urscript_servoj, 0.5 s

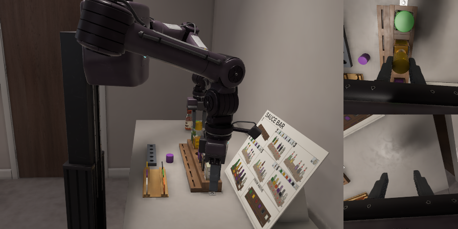R joints 107 78 -125 112 -72 -3 -49, 386 -378 1057, 0 0 -100, -15 -99 0, 50. L joints 89 55 -115 125 -69 -15 76, 338 205 1020, 0 0 -100, 99 14 0, 30. Torso joints 916. Base. Camera 336 -1091 1432, -9 96 -27, 99 10 3
servoj([1.8740, 1.3603, -2.1738, 1.9624, -1.2643, -0.0593, -0.8473]) # right
rq_move(138) # right
servoj([1.5605, 0.9609, -2.0070, 2.1874, -1.2062, -0.2598, 1.3245]) # left
rq_move(185) # left
set_torso([0.916])
set_base([0.000, 0.000, 0.0000])

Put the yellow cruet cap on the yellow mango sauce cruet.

servoj([1.4912, 0.9713, -1.9520, 2.1709, -1.2161, -0.2880, 2.0598]) # left
rq_move(255) # left
set_base([0.000, 0.000, 0.0003])
